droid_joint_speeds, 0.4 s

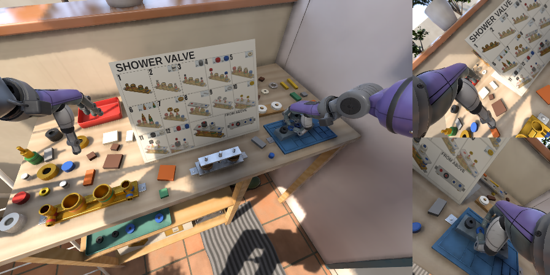R joints 121 59 -121 88 90 -24 4, 576 -300 31, 0 0 -100, 90 43 -1, 8, tips 18 30 107, 18 62 108, 7 44 65, -10 42 58. L joints 79 83 -49 134 59 -71 53, 445 285 178, 0 0 -100, -100 0 0, 96, tips 15 12 123, 21 -106 124, 4 -106 125, -13 -107 122. Torso joints 396. Base. Head 0 52. Camera 173 0 489, 62 0 -78, 0 -100 0

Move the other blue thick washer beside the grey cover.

[0.13, 0.00, -0.11, 0.04, 0.04, 0.00, 0.01, 0.87, 0.002, -0.011, 0.006, -0.004, 0.013, 0.003, 0.000, 0.001, -0.005, 0.000, 0.003, -0.004, 0.01, 0.01, 0.01, 0.01, 0.01, -0.01, 0.00, 0.00, 0.000, 0.000, 0.000, 0.000, 0.000, 0.000, 0.000, 0.000, 0.000, 0.000, 0.000, 0.000, -0.004, 0.000, 0.000, 0.000, 0.00, 0.00]
